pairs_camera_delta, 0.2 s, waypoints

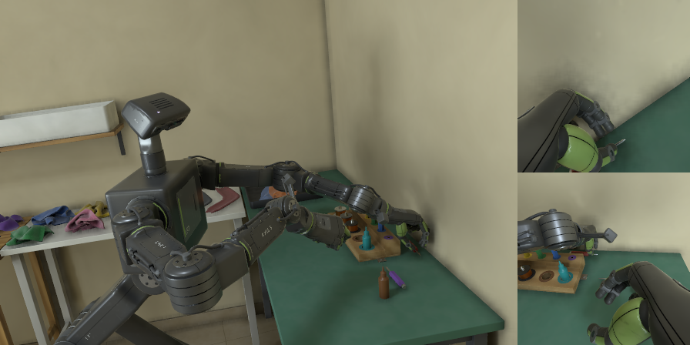R 181 173 1141, 12 55 83, 99 -10 -8, 35, tips 15 22 124, 24 72 126, 6 71 125, -10 40 66, -22 39 60. L 465 211 1276, 39 87 29, -92 40 3, 15, tips 15 -32 124, 24 -62 125, 6 -62 125, -10 -40 66, -22 -39 59. Base. Camera 663, -12 -95 -29

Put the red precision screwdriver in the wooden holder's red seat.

R: position x=+0 y=+0 z=+0 grip=+1 thumb thumb_x=+0 thumb_y=+0 thumb_z=+0 index index_x=+0 index_y=+1 index_z=+0 middle middle_x=+0 middle_y=+1 middle_z=+0 little little_x=+1 little_y=+0 little_z=-1 | L: position x=+2 y=+5 z=+1 rotation rx=-0.4 ry=+0.0 rz=-0.1 grip=+1 thumb thumb_x=+0 thumb_y=+0 thumb_z=+0 index index_x=+0 index_y=+0 index_z=+0 middle middle_x=+1 middle_y=+0 middle_z=+0 ring ring_x=+0 ring_y=-1 ring_z=+0 little little_x=+0 little_y=+0 little_z=+0 | base forward=+0 left=+0 turn_left=+0.0
